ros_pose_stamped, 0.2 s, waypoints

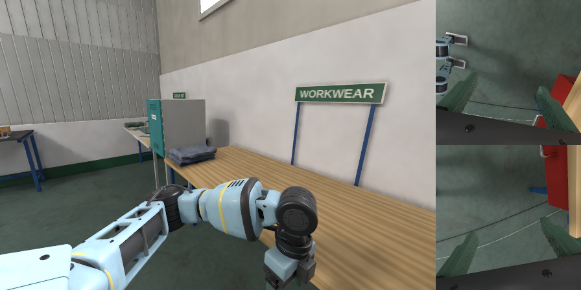R 468 -206 891, 26 1 -96, 96 1 26, 90. L 471 238 919, -1 0 -100, 100 0 -1, 85. Base. Head 55 15. Camera 176 77 1336, 55 79 -26, 82 -57 0
right_pose: {position: {x: 0.4678, y: -0.2061, z: 0.8906}, orientation: {x: 0.697, y: 0.704, z: 0.097, w: 0.091}}
right_gripper: {position: 0.0904}
left_pose: {position: {x: 0.4713, y: 0.2376, z: 0.9188}, orientation: {x: -0.706, y: -0.708, z: 0.003, w: 0.005}}
left_gripper: {position: 0.0854}
base: {forward: 0.0000, left: 0.0000, turn_left: 0.000}
head: {pan: 0.960, tilt: 0.262}

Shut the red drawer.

finished: true
